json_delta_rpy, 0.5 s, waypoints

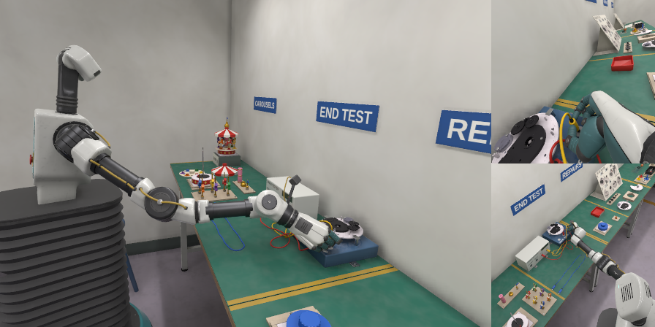R 611 -745 864, 80 -9 -60, -11 -99 0, 3, tips 17 34 106, 19 58 108, 7 45 64, -10 43 57, -22 41 52. Base. Camera -52 -1199 1281, 58 78 -25, 81 -59 3

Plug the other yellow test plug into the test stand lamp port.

{"arm": {"position": {"x": -3.5, "y": -0.3, "z": -5.7}, "grip": 0.00, "thumb": {"thumb_x": 0.6, "thumb_y": 7.0, "thumb_z": -3.1}, "index": {"index_x": 1.0, "index_y": -8.0, "index_z": -4.0}, "middle": {"middle_x": 0.0, "middle_y": 0.0, "middle_z": -1.0}, "ring": {"ring_x": -0.1, "ring_y": 0.2, "ring_z": -0.4}, "little": {"little_x": 0.8, "little_y": 0.2, "little_z": 0.5}}}
